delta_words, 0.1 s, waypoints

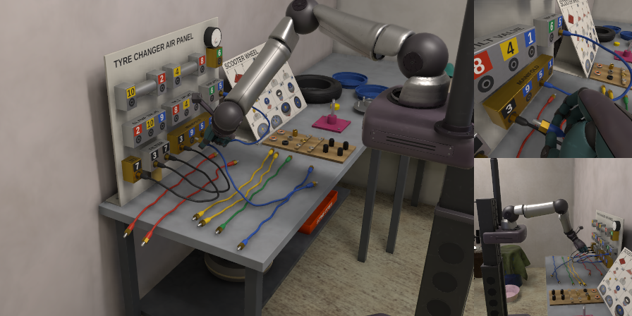R -95 688 1462, -52 82 23, 38 -2 92, 2, tips 19 34 106, 18 57 108, 7 45 63, -10 43 56, -22 42 50. Base. Camera 1616, 0 45 89, 100 -1 0

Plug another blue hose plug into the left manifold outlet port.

R right 6 down 29 away 59 tipaway 5 cw 5 tipright 5 close 2t501507497i502492496m500500501r500500500l500500500 B500500500
